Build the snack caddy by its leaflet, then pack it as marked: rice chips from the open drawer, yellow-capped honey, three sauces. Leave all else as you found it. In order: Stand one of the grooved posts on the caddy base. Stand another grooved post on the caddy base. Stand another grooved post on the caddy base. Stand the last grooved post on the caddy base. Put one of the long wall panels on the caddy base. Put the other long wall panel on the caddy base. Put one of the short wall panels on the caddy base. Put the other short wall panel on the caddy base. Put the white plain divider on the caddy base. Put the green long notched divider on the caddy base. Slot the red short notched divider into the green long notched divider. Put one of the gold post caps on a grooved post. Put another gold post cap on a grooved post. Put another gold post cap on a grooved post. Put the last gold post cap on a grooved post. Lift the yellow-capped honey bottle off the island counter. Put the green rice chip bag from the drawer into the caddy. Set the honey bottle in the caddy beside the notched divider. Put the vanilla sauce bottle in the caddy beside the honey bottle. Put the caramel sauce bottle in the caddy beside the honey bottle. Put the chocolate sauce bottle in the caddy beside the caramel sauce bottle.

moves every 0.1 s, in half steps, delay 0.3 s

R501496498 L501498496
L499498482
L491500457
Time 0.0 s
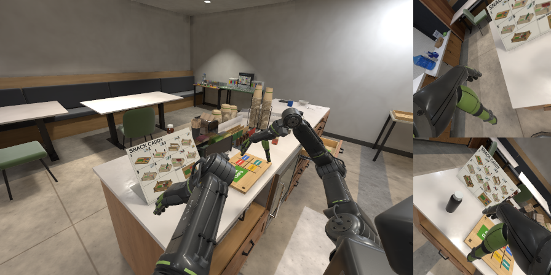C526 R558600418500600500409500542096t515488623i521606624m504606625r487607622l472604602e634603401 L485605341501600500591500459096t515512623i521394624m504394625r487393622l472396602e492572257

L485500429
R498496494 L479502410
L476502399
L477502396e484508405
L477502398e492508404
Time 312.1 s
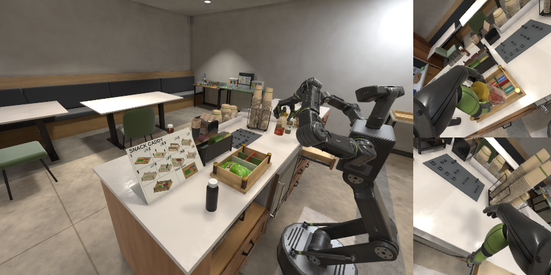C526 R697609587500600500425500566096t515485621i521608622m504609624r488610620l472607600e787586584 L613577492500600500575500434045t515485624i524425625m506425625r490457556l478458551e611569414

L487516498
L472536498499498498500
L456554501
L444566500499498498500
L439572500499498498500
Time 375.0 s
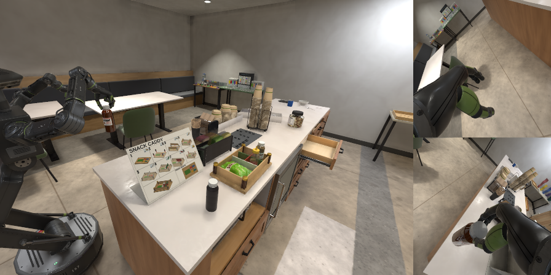C526 R346577509500600500559500580034t515521624i523571626m506569625r490543556l478542551e349573430 L230597596500600500440500420071t515496625i524410625m507410625r490459566l478461559e149585577

B499500500
B498500501
B497499501
B497498501
B496498502
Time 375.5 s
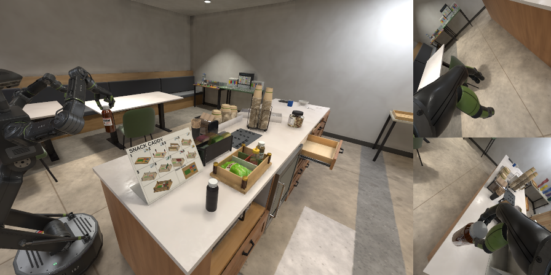C526 R346577509500600500559500581034t515521624i523571626m506569625r490543556l478542551e349573429 L230597596500600500440500420071t515496625i524410626m507410625r490459566l478461559e148585577

B495498502
B495497502
B494496502
B493496503
B493496503
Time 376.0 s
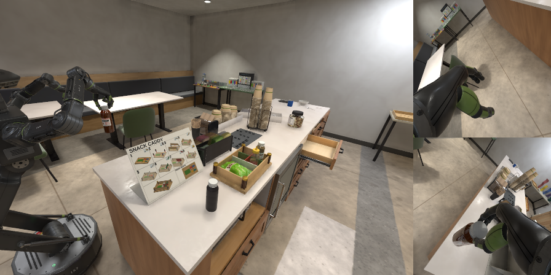C526 R345577507500600500559500581034t515521624i523571626m506569625r490543556l478542551e349573427 L228597593500600500441500420071t515496625i524410625m507410625r490459566l478461559e147585573

B492496503
B491496504
B491496504
B490495504
B489494504
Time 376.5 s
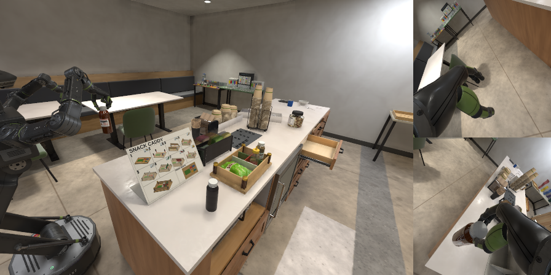C526 R344577504500600500558500582034t515521624i523571626m506569625r490543556l478542551e348573424 L226597588500600500442500419071t515496625i524410626m507410625r490459566l478461559e145585568

B489494505
B489494505
B488494505
B487493505
B487493505
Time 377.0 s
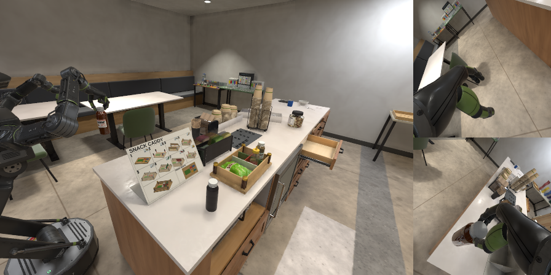C526 R343577499500600500556500583034t515521624i523571626m506569625r490543556l478542551e348573420 L223597582500600500443500418071t515496625i524410626m507410625r490459566l478461559e142585560

B487493505
B486493505
B486493506
B485493506
B485492506
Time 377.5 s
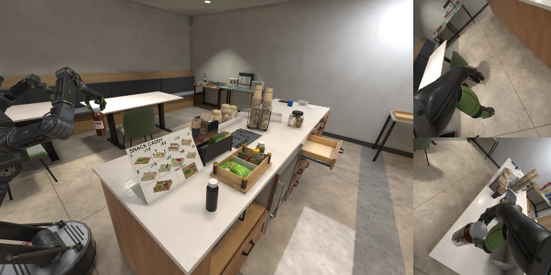C526 R341577494500600500555500584034t515521624i523571626m506569625r490543556l478542551e348573414 L220597574500600500445500417071t515496625i524410626m507410625r490459566l478461559e139585550

B485492506
B485492506
B485492506
B485492507
B484492507
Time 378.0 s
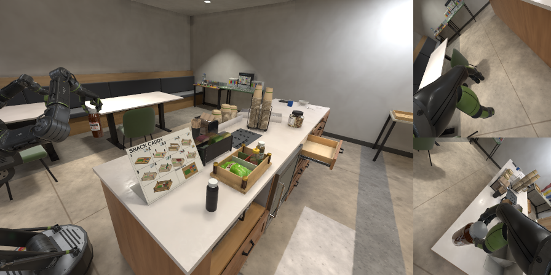C526 R338577487500600500553500585034t515521624i523571626m506569625r490543556l478542551e347573408 L216597565500600500447500415071t515496625i524410626m507410625r490459566l478461559e136585539

B484492506
B484492506
B485492506
B485492506
B485492506
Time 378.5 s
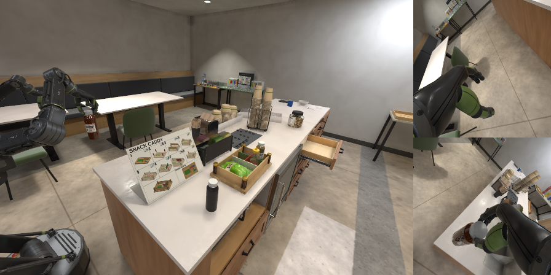C526 R336577480500600500550500586034t515521624i523571626m506569625r490543556l478542551e347573401 L211597554500600500449500414071t515496625i524410626m507410625r490459566l478461559e133585527

B484492507
B485492507
Rt502534488 B485492506
B485492505
B485493506
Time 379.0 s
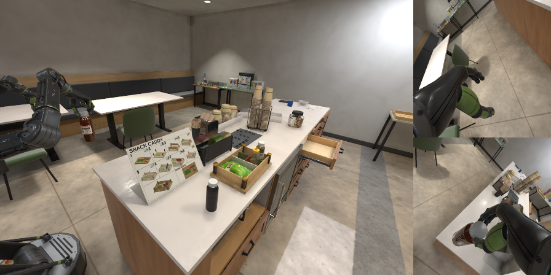C526 R334577473500600500548500588034t515521624i523571626m506569625r490543556l478542551e347573395 L208597544500600500451500413071t515496625i524410626m507410625r490459566l478461559e130585516

B486493506
B487493506
B487493505
B487493505
B487493505
